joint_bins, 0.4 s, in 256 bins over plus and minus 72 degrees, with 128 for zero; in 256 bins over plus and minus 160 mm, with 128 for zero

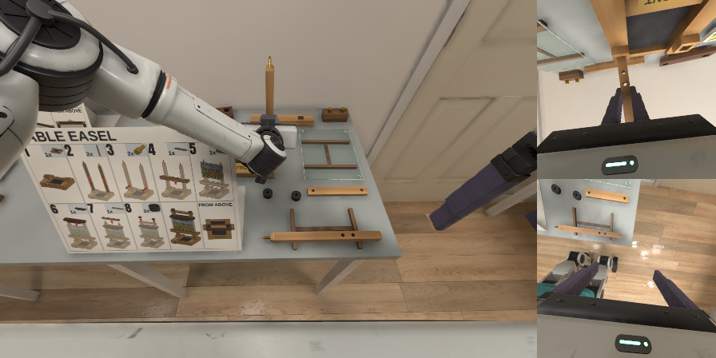R joints 95 81 -67 137 -68 108 -120, 276 -309 263, 0 0 -100, -1 -100 0, 128. L joints 101 -3 -137 87 -154 64 -49, 653 -6 132, 91 -4 -41, 4 100 0, 19. Torso joints 361. Base. Head 0 54. Camera 143 0 541, 59 0 -81, 0 -100 0

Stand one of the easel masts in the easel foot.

128 128 128 128 128 128 128 255 126 128 127 127 127 128 129 68 128 128 128 128 128 128
